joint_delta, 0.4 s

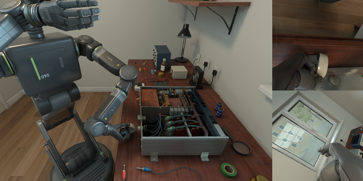R joints 99 23 -54 126 -146 77 -21, 387 74 664, 30 95 9, 95 -30 -2, 96, tips 15 -12 123, 21 106 124, 4 106 125, -13 107 122, -28 104 102. L joints 71 13 -110 87 55 -113 -6, 390 199 76, 4 100 -8, -16 9 98, 0, tips 14 -42 124, 17 -52 125, 6 -45 63, -10 -43 55, -22 -42 50. Torso joints 340. Camera 842 -183 684, -60 59 -54, 71 71 -1

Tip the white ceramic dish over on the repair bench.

L508474476463531504482500t508470484i505527485m500500501r500500500l500500500
